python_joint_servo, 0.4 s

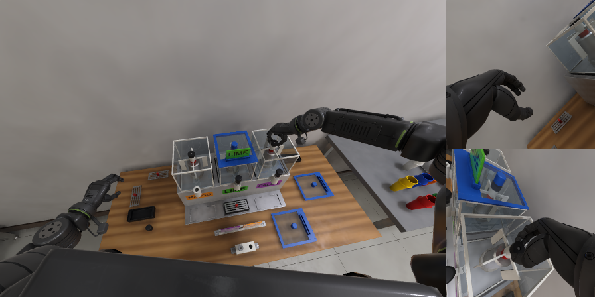R joints 90 48 -112 88 106 -34 -25, 569 -183 351, 0 -1 -100, 58 82 -1, 22, tips 12 23 104, 20 56 105, 5 58 105, -8 34 52, -17 33 47. L joints -62 40 30 124 140 3 -92, 333 415 316, 56 0 -83, -83 1 -56, 34, tips 13 -16 105, 20 -62 105, 5 -63 105, -8 -34 55, -18 -33 50. Torso joints 912. Base. Head 5 52. Camera 126 6 850, 62 5 -79, 8 -100 0
right.servo_j([1.579, 0.829, -1.960, 1.533, 1.857, -0.588, -0.432])
right.gripper.move(0.022)
right.move_thumb(0.012, 0.023, 0.104)
right.move_index(0.020, 0.056, 0.105)
right.move_middle(0.005, 0.058, 0.105)
right.move_ring(-0.008, 0.034, 0.052)
right.move_little(-0.017, 0.033, 0.047)
left.servo_j([-1.086, 0.703, 0.515, 2.161, 2.438, 0.044, -1.605])
left.gripper.move(0.034)
left.move_thumb(0.013, -0.016, 0.105)
left.move_index(0.020, -0.062, 0.105)
left.move_middle(0.005, -0.063, 0.105)
left.move_ring(-0.008, -0.034, 0.055)
left.move_little(-0.018, -0.033, 0.050)
torso.move(0.912)
base.move(0.000, 0.000, 0.000)
head.move(0.079, 0.904)

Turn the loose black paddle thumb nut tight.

right.servo_j([1.587, 0.835, -1.970, 1.782, 0.890, -0.782, 1.089])
right.gripper.move(0.007)
right.move_thumb(0.016, 0.052, 0.091)
right.move_index(0.018, 0.042, 0.100)
right.move_middle(0.004, 0.042, 0.099)
right.move_ring(-0.008, 0.033, 0.049)
right.move_little(-0.017, 0.033, 0.045)
left.servo_j([-1.085, 0.699, 0.515, 2.161, 2.436, 0.041, -1.606])
left.gripper.move(0.035)
left.move_thumb(0.013, -0.015, 0.105)
left.move_middle(0.005, -0.063, 0.106)
left.move_ring(-0.008, -0.034, 0.054)
